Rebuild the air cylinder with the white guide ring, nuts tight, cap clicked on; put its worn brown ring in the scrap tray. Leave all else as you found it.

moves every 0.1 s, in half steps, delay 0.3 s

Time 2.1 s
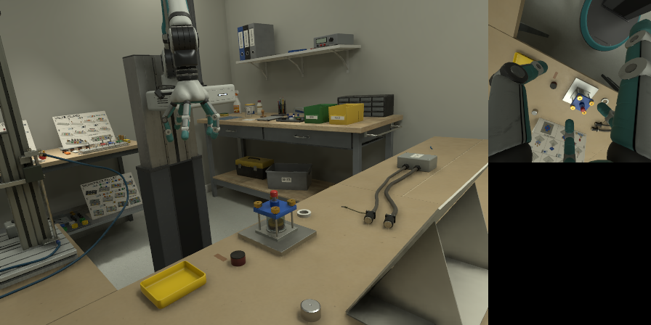C514 R462535475499600500596501528108t500433647i613463629m535548647r465548647l387463629e445400544

R589496497499530497500t500509500m493490500r507490500
R586496498499530497500t500510500m493490500r507490500
R586496498501532498500t500510500m493490500r507490500
R586496498500532500500t500511500m493491500r507491500
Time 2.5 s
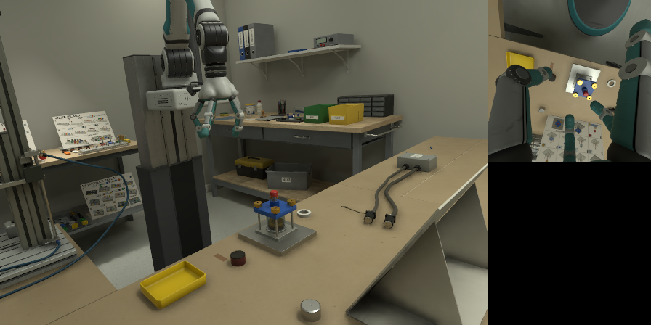C514 R484535474499600500600501501081t500445647i613463629m526536647r474536647l387463629e453402543

R584496497500530500500t500511499m496495499r504495499
R580496498501528498500t500511499m497496499r503496499
R561496497499522497500t500511500
R539496499499516497500t500502499m498497499r502497499
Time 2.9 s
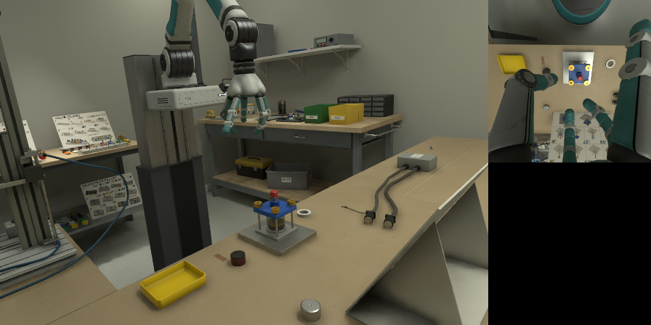C514 R501534474499600500598501480056t500456647i613463629m519526647r481526647l387463629e462406541

R517496500t500511495i498501502m493490495r507490495l502501502
Rt500502500i500500499m501500500r499500500l500500499
R497500501500500500500i500500499l500500499
Rt500499503i501500499m504505503r496505503l499500499
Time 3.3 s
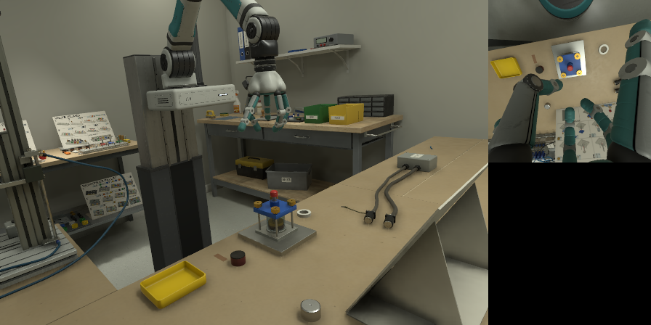C514 R516534473500600500593500463041t500468646i613463629m516522646r484522646l387463629e468410540

Rt500507497i499500501m496495498r504495498l501500501
Rt500500501i501500500m500501500r500501500l499500500
Rt500499501
R496496500
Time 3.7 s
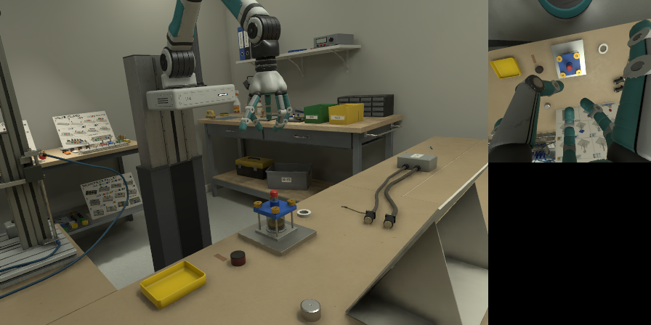C514 R516534473500600500593500463039t500471646i613463629m516522646r484522646l387463629e469410540

Rr499502501
Rm501501501
hold
hold
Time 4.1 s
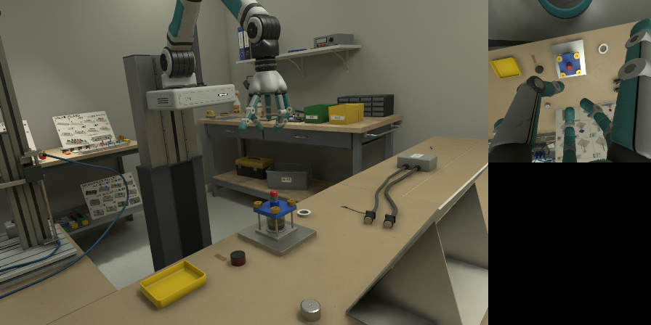C514 R516534473500600500593500463039t500472647i613463629m516522646r484522646l387463629e468410540

R497502501
R497512501e501514498
R497524501e500528500
R497536501e500540500
R497546501e501546496
R497552501e504548495
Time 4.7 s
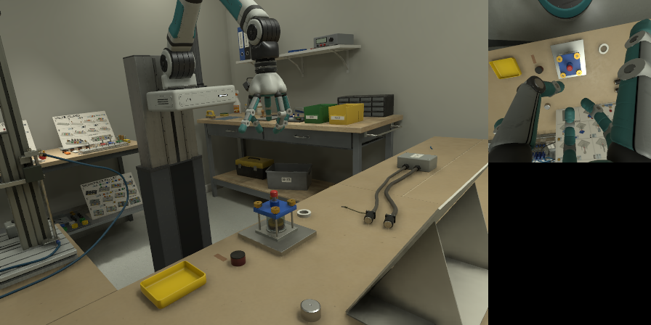C514 R516536473500600500593500463040t500472647i613463629m517523647r484523646l387463629e469411540

R497546501e501544496
R497540501e501542498
R497536501e500542500
R497538501e500542500
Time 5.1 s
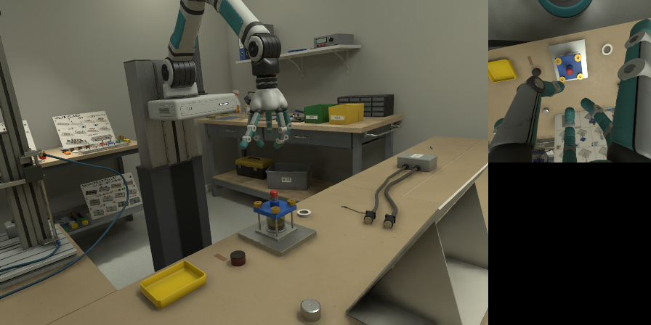C514 R516547473500600500593500463040t500472647i613463629m517523647r484523646l387463629e469420539

R497538501e500542500
R497540501e501542498
R497538501e501542498
R497538501e501542498
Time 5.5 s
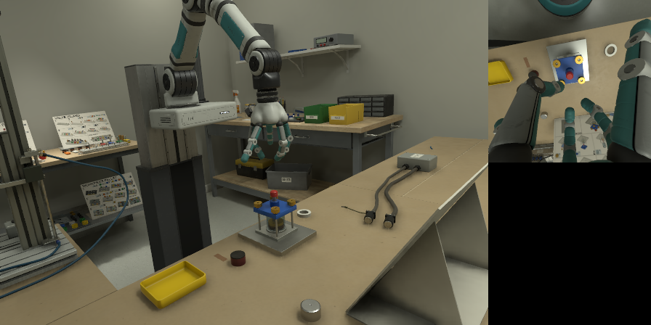C514 R516555473500600500593500463040t500472647i613463629m517523647r484523646l387463629e469429539

R497538501e500542500
R498534499e499540502
R500524500e499534504
Re499520502
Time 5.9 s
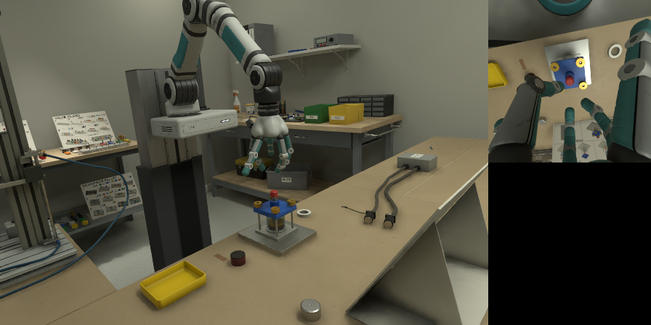C514 R515564473500600500593500463040t500472647i613463629m517523647r484523646l387463629e469438539

R497500501
hold
hold
hold
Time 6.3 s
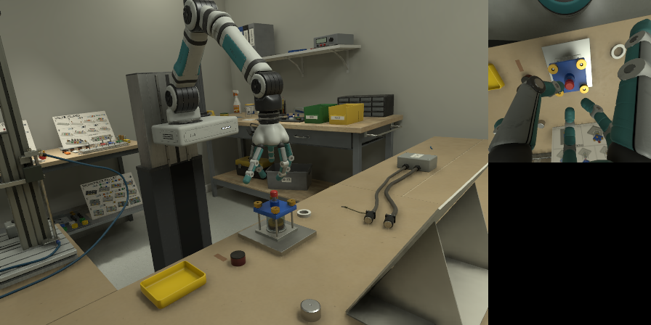C514 R516569473500600500593500463040t500472647i613463629m517523647r484523646l387463629e468445540

R498516499
R498534499
R497548501
R497548501
R497542501
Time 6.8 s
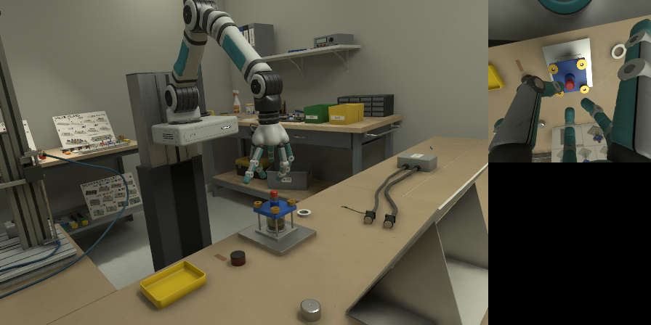C514 R515570473500600500593500463040t500472647i613463629m517523647r484523646l387463629e469445540

R498530499
R497516501
hold
hold
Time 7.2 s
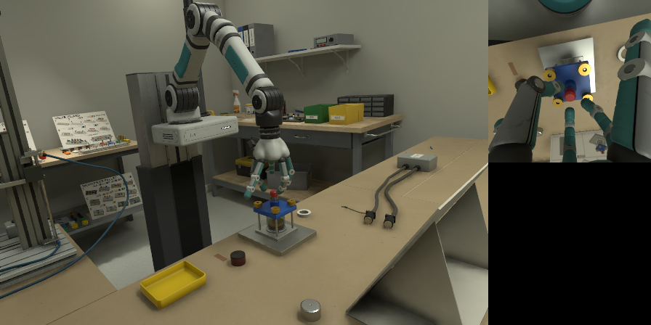C514 R515580473500600500593500463040t500472647i613463629m517523647r484523646l387463629e471450536

Rt500502500m499498500r501499500
Rt500505500m497496500r503496500
Rt500505500m497496500
Rt500505500m497496500r503496500
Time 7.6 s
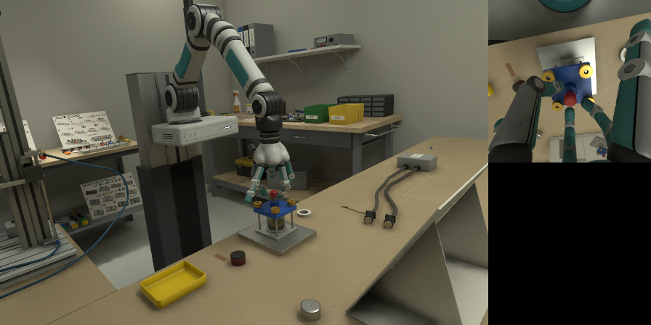C514 R515582473500600500593500463040t500472647i613463629m517523647r484523646l387463629e472451535

Rt500505500m497496500r503496500
Rt500505500m497496500r503496500
Rt500505500m496495500r503496500
Rt500505500m496495500r503495500
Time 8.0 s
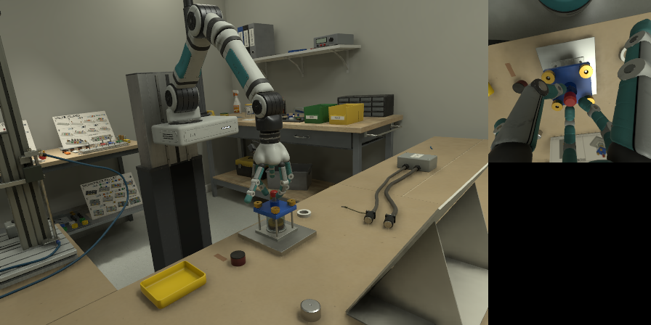C514 R515582473500600500593500463029t500478647i613463629m514519647r487519647l387463629e472451535

Rt500505500m496495500r503495500
Rt500506497m496495497r503495497
Rt500518488i497501503m489486489r510486490l503501503
Rt500528478i494502505m484478480r516479481l506502505
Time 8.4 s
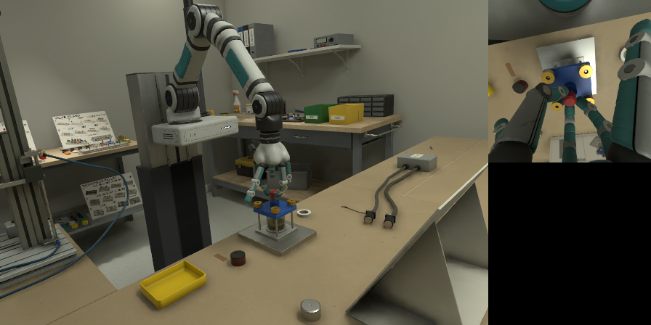C514 R515582473500600500593500463019t500483647i613463629m511515648r489515648l387463629e472451535

Rt500530476i493502506m482476479r518476479l507502506
Ri494502505l506502505
Rt500529478i494502505l506502505
Rt500524483i494502505m485480484r515480484l506502505
Rt500520487i494502504m487483487r513483487l506502504
